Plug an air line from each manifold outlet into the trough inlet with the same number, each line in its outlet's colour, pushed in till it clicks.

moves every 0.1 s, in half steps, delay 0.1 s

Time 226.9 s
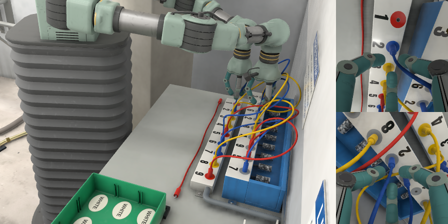C531 R584636507502600500491500600024t500480646i517510647m483510647e520569474 L571647543502600500594498534024t500520647i517490647m483489646e522576594

R478354502 L482334508
R451372498499494502500 L466356517502506501500
R417398493499488504500 L446390528507514503500
R378438487497474507500m498501500 L436436537516528504500
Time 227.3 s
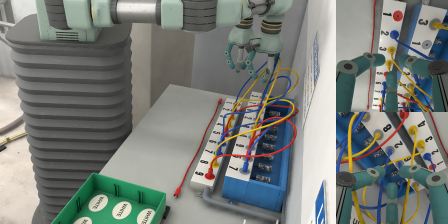C531 R577614507501600500488500599023t500480646i517510647m484509646e518555467 L567622545502600501595498532024t500520647i517490647m483490646e523559601

R352476478495458513500 L438478538526546506500
R337508472493446519500m499500500 L447506537534560507500
R333522471491438522500 L452522535539566509500
R340532463491436524500 L461528534541570510500e499488465
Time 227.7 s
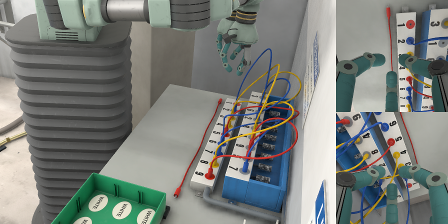C531 R551612503494600495462502592024t500480646i517510647m482510646e511552450 L557621552501598518600498501024t500520647i517490647m483490646e522552602

R356540452491434524500 L467534534541570510500
R380554429491432524500 L482542534541574510500
R409568402491430524500 L497552535544576509500
R433578381491430524500 L509558532544578509500
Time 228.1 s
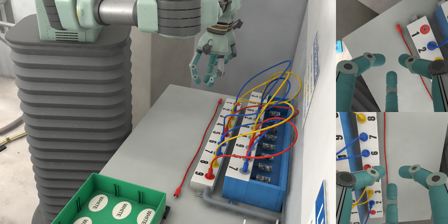C531 R530621491484598485428500570024t500480646i517510647m482510646e504553439 L554628558509591540591509459024t500520647i517490647m483490646e522551596

R446584369491430524500 L515562532546578509500
R449586366489428523500 L518564531544578509500
R449586366489428523500 L517564533544578509500
R449584368489428522500 L517564534544578509500
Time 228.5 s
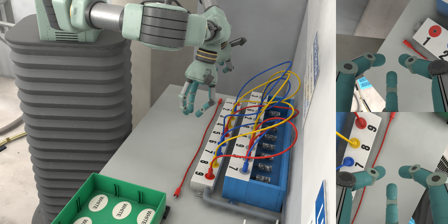C531 R521636467480594471407491535024t500480646i517510647m482510646e496556429 L558639564527579555563529428024t500520647i517490647m483490646e521554588

R450584369489428522500 L516564536544578509500
R452586376490434520500 L515568534541572510500
R454588392491444518500 L511572528534562507500
R459590419495460513500 L507582520524544505500
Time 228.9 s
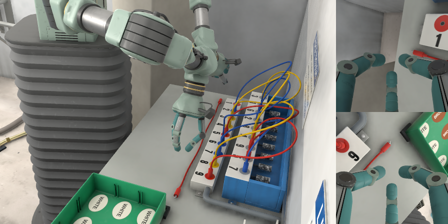C531 R513651445483589459402480497024t500480646i517510647m482510646e488561421 L562650569548567557526551418024t500520647i517490647m483490646e521560583

R465588452497478507500 L504590512
R475572477 L502590507
R484546492 L501580503500502500500
R494520500 L499566502
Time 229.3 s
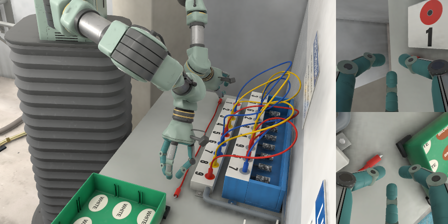C531 R508665438484588456404476488024t500480646i517510647m482510646e486568420 L563666570553564556517556419024t500520647i517490647m483490646e521573581

L500552500
R497498503 L497538503e493550502
L492528503500498500500e493540506
L486518509500492500500e496536511
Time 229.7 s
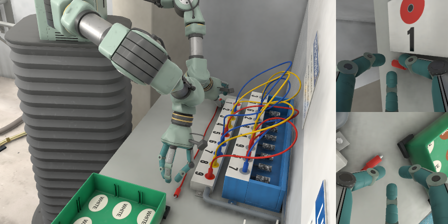C531 R508666438484588456404476488024t500480646i517510647m482510646e486569420 L562674570553564556517556419024t500520647i517490647m483490646e519581580

L477510515500486500500e496526509
L470502521500480500500e498516510
L464498527500476500500
L466490527500474500500
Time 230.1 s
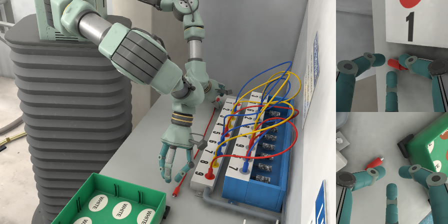C531 R508666438484588456404476488024t500480646i517510647m482510646e486569420 L558675573547564561525556421024t500520647i517490647m483490646e519584582

L468478526498476499500
L479462520492474499500
L485454516479468498500
L490454513464458499500
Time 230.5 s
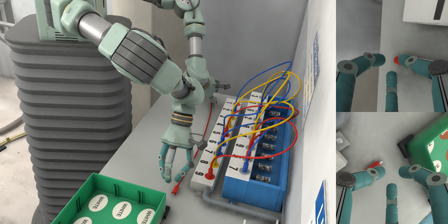C531 R508666438484588456404476488024t500480646i517510647m482510646e486569420 L554671577537567564537553424024t500520647i517490647m483490646e521580586

L491464518449448499500
L493472517444448500500
L493480517451454500500
L496484511464468499500
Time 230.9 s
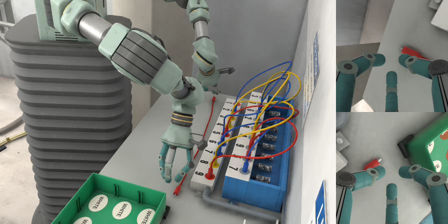C531 R508666438484588456404476488024t500480646i517510647m482510646e486569420 L552666579520584550560530426024t500520647i517490647m483490646e522575604

hold
hold
hold
hold
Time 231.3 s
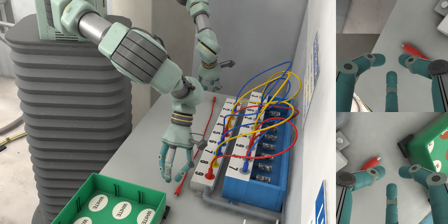C531 R508666438484588456404476488024t500480646i517510647m482510646e486569419 L552665579517588544565523428024t500520647i517490647m483490646e522575609

hold
hold
hold
R500496504 L499498504
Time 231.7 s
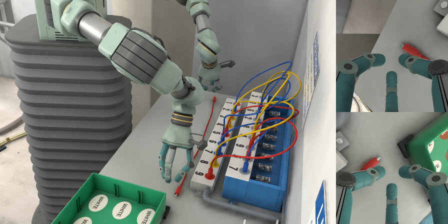C531 R508666438484588456404476488024t500480646i517510647m482510646e486569419 L552666579517588544565524428024t500520647i517490647m483490646e522575609

hold
R501496503 L499498502
hold
hold
hold
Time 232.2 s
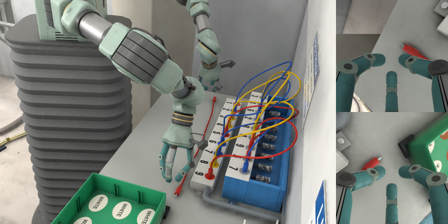C531 R508666438484588456404476488024t500480646i517510647m482510646e486569420 L552666579517588544565524428024t500520647i517490647m483490646e522575609

R503506499504498495500 L503508499498496499500
R508520497511498489500 L510520495497490497500
R514536491520500482500 L519536490497484492500
R520544488526500478500 L523546485495482490500
R517542489523500481500 L518544486497486490500
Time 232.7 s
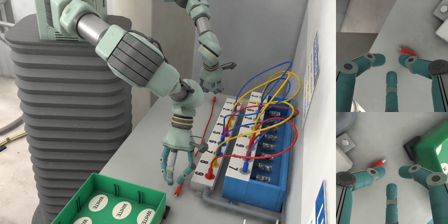C531 R510670438490592463402484486024t500480646i517510647m482510646e481572416 L555670578516588544570521432024t500520647i517490647m483490646e521580606

R509534493513500488500 L509536493498490493500
R499522502501502498500 L501524496503494497500
R492514510490506505500 L497516501509496499500
R487506516480510514500 L494508500515496500500
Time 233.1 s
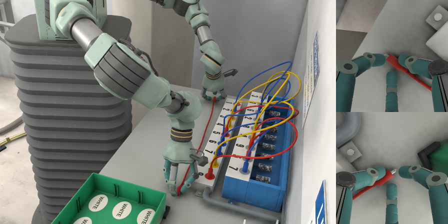C531 R512676437495595469402490486024t500480646i517510647m482510646e480575416 L557676576517587546575519437024t500520647i517490647m483490646e521586602

R483502517472514517500 L492502499522496500500
R479500520466514521500 L489502500524496499500
R478504524465514523500 L489502500526496499500m498500501
R479504526465514525500 L489502500526496499500
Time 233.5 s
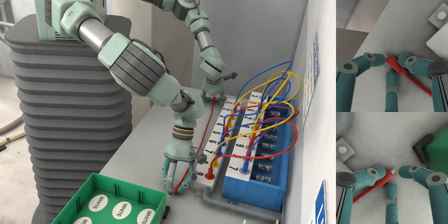C531 R509676438484588456402480497023t500482646i517510647m483510646e490577424 L556677576516581556577526441023t500519646i517490647m484490646e520587592

R480504522464514527500t500498501 L489504500528494500500t500501501
R480504518464514527500t500497501 L489504500528494500500m498500501
R483506517465514525500 L487504499526494499500t500502501
R484502513470512522500 L489504500523496501500
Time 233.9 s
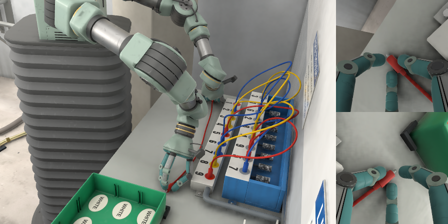C531 R506677441469574441406468510023t500481646i517510647m483509646e502581437 L555677576514571569579534448022t500518646i517490647m484490646e517591581

R489502511476508518500m499501501 L492504499522498500500
R496502511482504514500t500497502 L494504500517500500500t500504502
R504502512486502509500t500497502 L496504500515500500500m497500501
R504502512491500507500t500496502 Lt500505502e481532477
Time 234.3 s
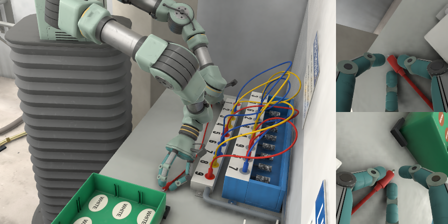C531 R505677443459562433410462520023t500481646i517510647m483510647e507585446 L555677576514562577580539454022t500518646i517490647m484490647e514595573

R504500512t500502501i497498500m503497500 L495504502506500500500t500499501i496502500m502503500
R503500510t500504500i496497500m504497500 Lt500497501i496503500m504503500
Ri496497500m504497500 Lt500496501i495503500
Rt500502499i497498499m503498499 Lt500498499i496502498m504503498
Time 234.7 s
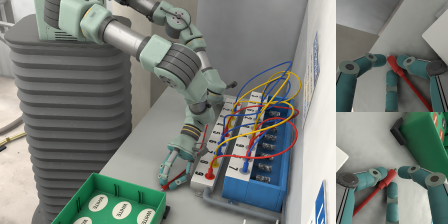C531 R506677444458559431411460521016t500485646i515508647m486509647e508586449 L555677575515559579580540455016t500515646i514492647m486491647e512597572

R497498501t500502499i497498498m504496498 Li497502498
Rt500503499i496498498m504496497 Lt500497499i496502498m505505497
R497498501
Rm503496498
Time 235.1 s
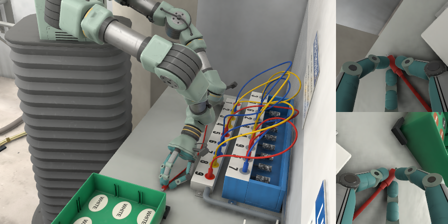C531 R506677444458559431411460520012t500486646i511506645m488509646e508586449 L555677575514559579580540455011t500514646i510494645m487491646e512597572

hold
R497496501 L496498505
R497490501 L496492505
R497480501 L496482505
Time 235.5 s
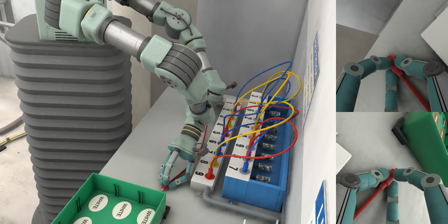C531 R506677444458559431411460520011t500486646i510505645m487509646e508586449 L555677575514559579580540455010t500513646i509495644m487491646e512597572

R497466501 L497468503
R499450504500500496500 L496450500497498497500
R499438508499502487500 L496438499493496491500
R505430515497502469500 L496430494483490478500
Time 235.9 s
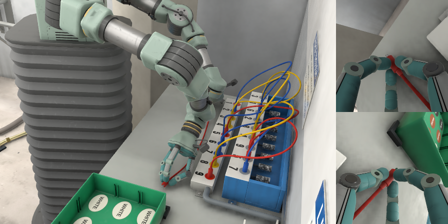C531 R506672444459559431410461520011t500486646i510505645m487509646e508580446 L554672575515560579580540455010t500514647i509495644m488491646e516590575

R509428521495504453500 L495428490473484466500m503505498
R515438523496504440500 L499436487466480456500
R516452524496504434500e485470473 L504452484463478453500
R522476520494504433500 L510474485463478453500
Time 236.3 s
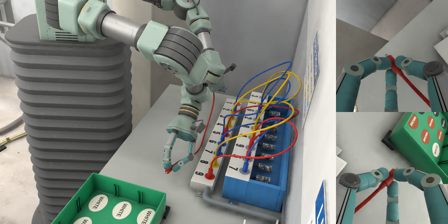C531 R509661448475567430403488523011t500486646i510505645m487509646e506571441 L555661573521568570590515458010t500514647i509495644m488491646e521578586

R525494512495504436500 L517494483464480454500
R532516500496504449500 L529516486472484463500e499518523
R535532488498502463500 L540532490481488473500e494532504
R533536483498500478500 L543534493487494484500m502505499e493536491
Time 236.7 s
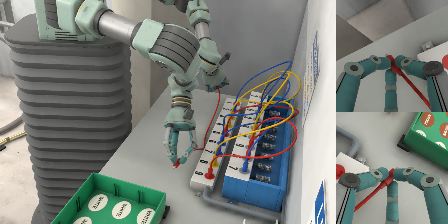C531 R514661449498570429406523525011t500486646i510505645m487509646e505573439 L559661570532574559594485469010t500514647i509495644m488491646e521579591

R524532482499500487500 L536530497493496491500
R515518489498500493500 L520516499
hold
L499500502
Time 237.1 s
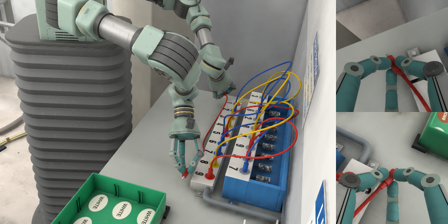C531 R519666446503570428408530525011t500486646i510505645m487509646e504576439 L565666569534575557594479472011t500514647i509495644m487492647e520583589

Lt500497498
Li501500500
Rt500503499m502495498
Li500500501
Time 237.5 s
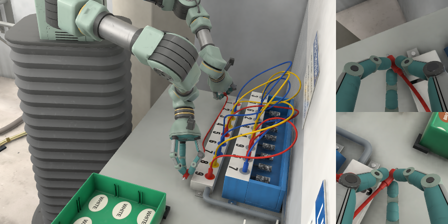C531 R519666446504569428408531525011t500486646i510505645m487509646e504576439 L565666569534575557594478472011t500514646i509495644m487492647e520583589

R497498501 Li499500500m504505498
L497496501
hold
hold
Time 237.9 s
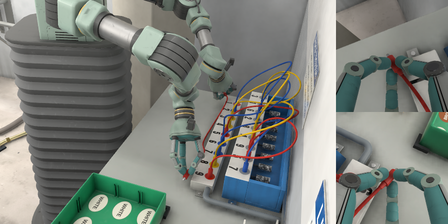C531 R519666446504569428408531525011t500486647i510505645m487508646e504576439 L565666568534575557594478472011t500514646i509495645m487492647e520583589

R500502500 L500502500
R505508498i501501501m502496499 L504508500499500497500i501500500m503504498
R510514495502500501500 L508516497t500497499m502504498
R514516497t500502499 L512518496499502497500
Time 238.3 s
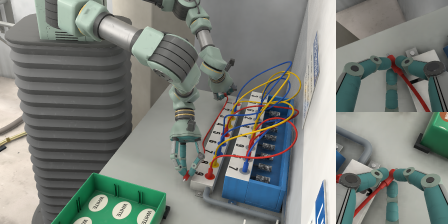C531 R520668445503570428408530525012t500486646i510506645m486508647e504578439 L566667568535575557593478472011t500514646i509495645m487492647e520585588

R514516497 L512518496
R512514498i501500500m503497498 L510516497
R509512499 L507514498i499500500m501504499
Rm501496499 Lm501503499
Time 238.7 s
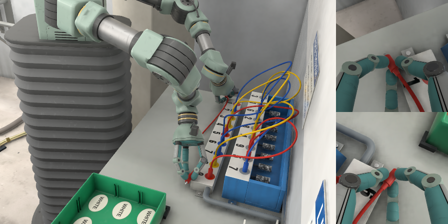C531 R522671445503570429408530525013t500486646i513508646m488508646e504580440 L567670567535575557593477472013t500513646i514492646m488493646e519588586

R499494502i498499499 L499496502m501501500
R489480506m502499499 L490484505m502501499
R482472508 L484474507
R477470508i498499499 L479470509i496503498
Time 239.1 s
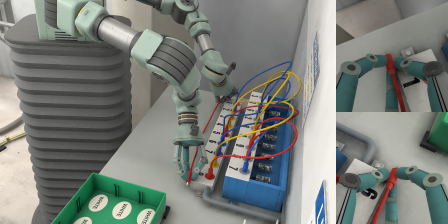C531 R521669445503570429408530525013t500487646i513508646m487507646e504578439 L567669567536575556593477471012t500512646i513492647m488493646e520586588

R483478506 L484474509i497502499
R488486504
hold
hold
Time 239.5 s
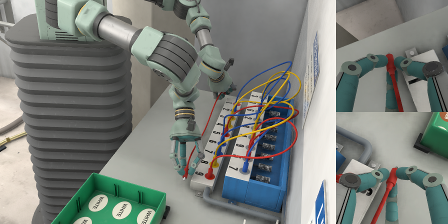C531 R519667446503570429408530525013t500487646i513508646m487507646e504577439 L565666568536575556593477471012t500512646i514492647m488493646e520583590

Rm502499499
L497498501
hold
R499486504503502503500 L497488503500500506500
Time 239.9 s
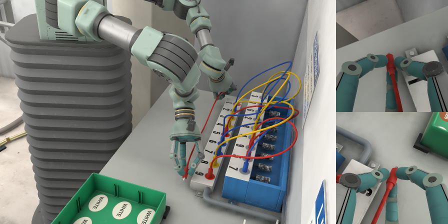C531 R519667445503570429408530525013t500487646i513508646m487507646e504577439 L565666568536575556593477471012t500512646i514492647m488493646e520583590

R502466505512504513500 L500468504498500516500
R510436508525508529500 L504438506498500533500
R515404510541510544500 L505406509495500550500
R521382512550514552500 L508384507493500562500
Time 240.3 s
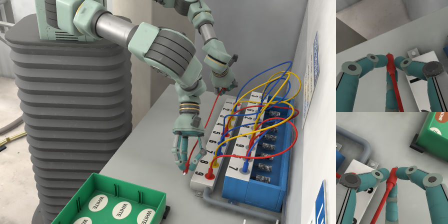C531 R520659447490578438406513531013t500487646i513508646m487507646e501569434 L566658569523580556596492471012t500512646i514492647m488493646e522577590

R524372516555518552500m502498499 L512374509490496563500
R532374521552526538500 L519378505481488548500
R544384526542538514500 L532386506472470521500
R556394528531552493500m502499499 L546396507465454497500
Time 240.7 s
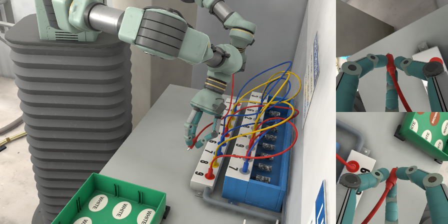C531 R525638450464587467412480543013t500487646i513508646m487506646e496557429 L568638569494588548596518477012t500512646i514492647m488493646e522565588

R564402529521562478500 L555402509461442480500
R569408533515566472500 L554408510461438474500
R573416539512564468500 L549416511463440473500
R578432554511556468500 L539432509471452476500
